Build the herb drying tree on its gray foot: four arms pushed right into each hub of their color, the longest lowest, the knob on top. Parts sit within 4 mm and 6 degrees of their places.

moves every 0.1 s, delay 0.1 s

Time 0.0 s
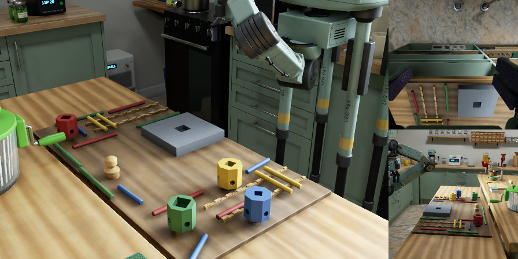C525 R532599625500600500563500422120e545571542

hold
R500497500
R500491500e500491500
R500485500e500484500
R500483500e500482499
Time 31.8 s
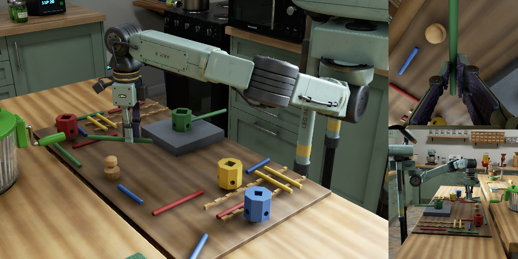C525 R465627513499600499507501600011e544576469

R522510556501459499500e487508509
R518515549501466500500e486508510
R514519542501474500500e487506510
R509519530501483500500
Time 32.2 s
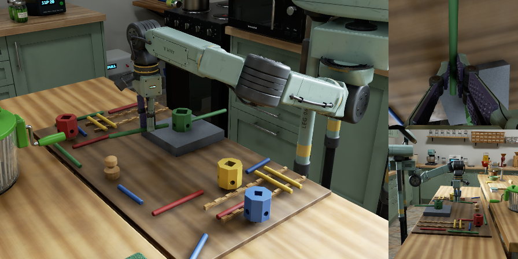C525 R474630535500600499452501588011e539578473

R504515518501490500500
R501509508
R500504503
R500501501500500500500
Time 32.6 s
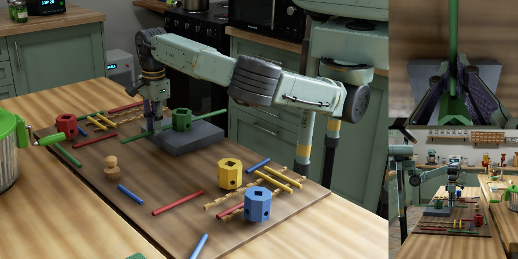C525 R477637544500600500437500578011e536579475

hold
hold
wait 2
R502500501
R503500502
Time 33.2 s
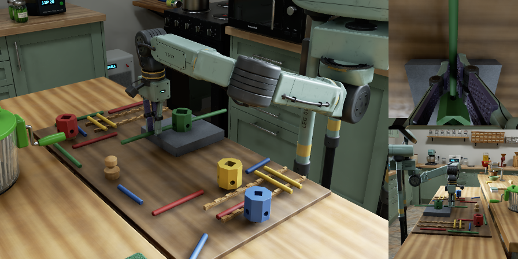C525 R477637544500600500437500578011e536579476

R504500503
R504500503
R504500503
R504499503
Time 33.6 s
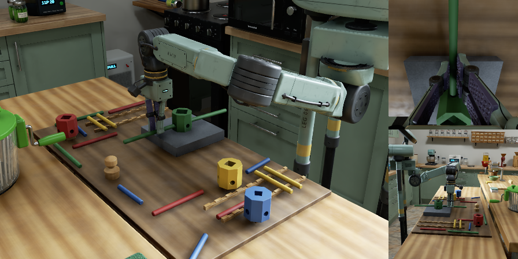C525 R479637545500600500437500578011e536579476

R504499504
R504500504
R504500504
R504500503
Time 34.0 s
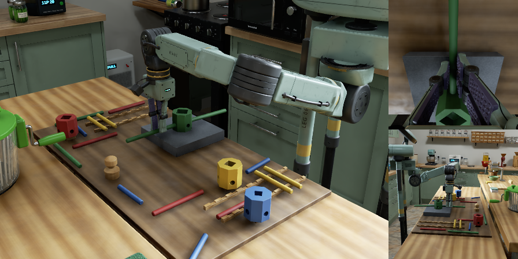C525 R480637547500600500437500578011e536579476

R504500503
R504500503
R504500503
R504500504
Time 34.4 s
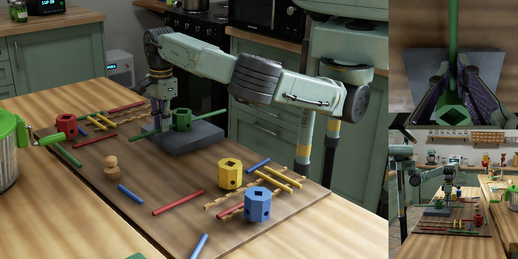C525 R482637548500600500437500578011e536578476

R505500504
hold
hold
hold
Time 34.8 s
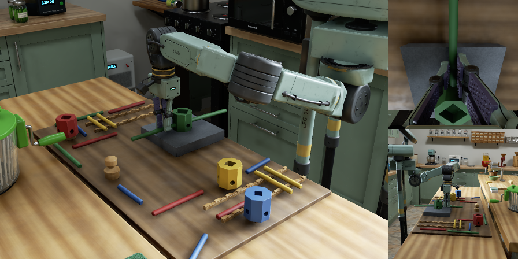C525 R483637549500600500437500578011e537578476

R501500500500500500512
hold
hold
hold
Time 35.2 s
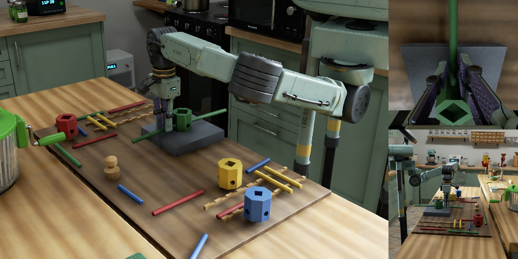C525 R484637549500600500437500578021e537578476

hold
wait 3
R500490500e498505500
R500480497e498508498
R499472486500502500500e505502493
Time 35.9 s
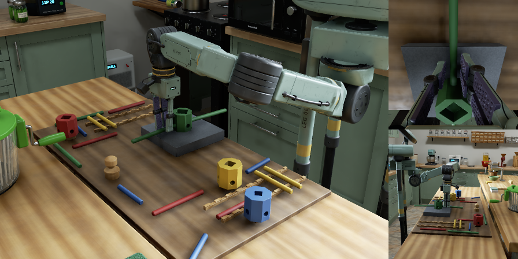C525 R484636549500600500437500578023e536578476

R498467472500504500500e513495488
R498464460500506500500
R498465455500508500500
R498470457500507499500
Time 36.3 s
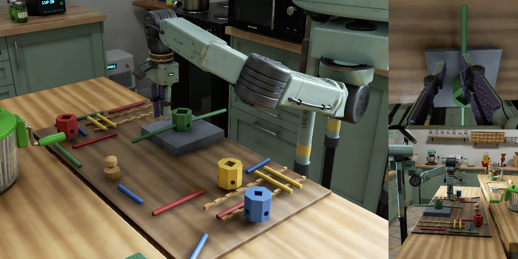C525 R483621536499600500443499582023e543577469

R498477463500505499500
R499488474499503500500
R499497484499502500500
R499501493
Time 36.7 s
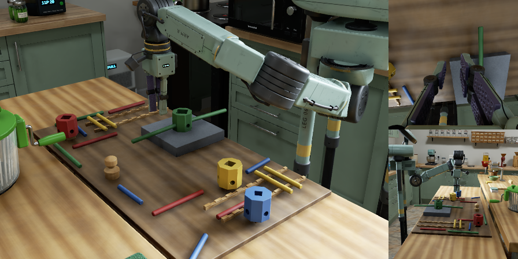C525 R482613523500600500448499585023e548576466

hold
hold
hold
hold
R500500500 B499497501
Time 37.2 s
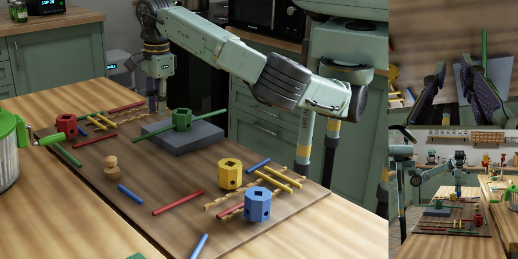C525 R482613521500600500449500586023e548576465

B497494501
B496491502
B495489503
B494486504
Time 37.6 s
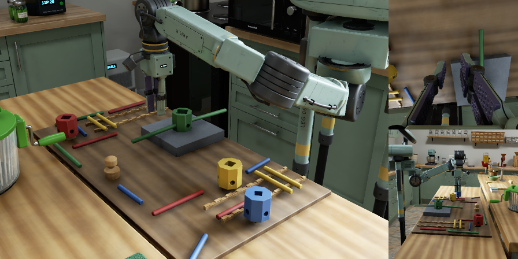C525 R481613524500600500448500586023e547576468

B492482504
B491479504
B490477505
B489475506
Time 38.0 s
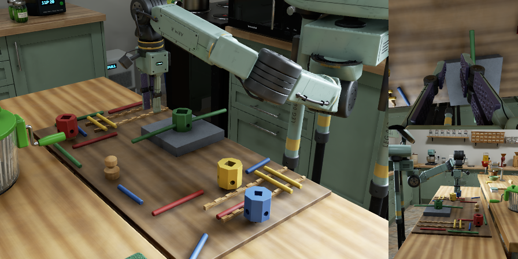C525 R477613529500600500447500585023e545576473

B488472507
B487469507
B485466508
R500500500 B484464508
